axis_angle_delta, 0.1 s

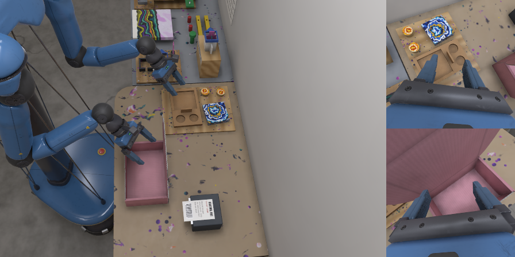R 417 -175 158, 66 -22 -72, -31 -95 0, 94. L 513 133 158, 60 -30 -74, -44 -90 0, 56. Base. Camera 547 -780 1372, 3 51 -86, 100 6 7

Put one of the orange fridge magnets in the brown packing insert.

right position: 0.0 0.0 0.0
left position: 1.1 0.8 -0.7; rotation: 0.12 0.57 0.81 1.2
base: 0.0 0.0 0.0
